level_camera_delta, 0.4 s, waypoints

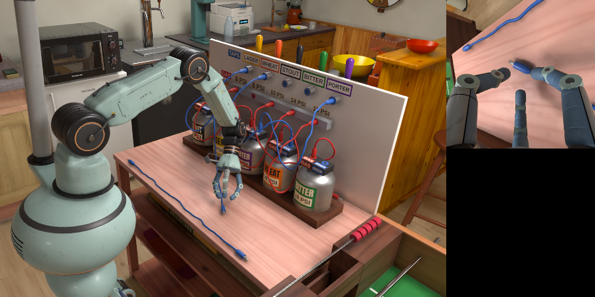R 30 797 1125, -11 74 -66, 12 67 73, 36, tips 0 -26 147, 23 13 146, -23 13 147. Base. Camera 844, 1 47 88, 100 -3 0

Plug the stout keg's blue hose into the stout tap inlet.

R497502491494487500491t500505500i496498500m504498500 B500500500
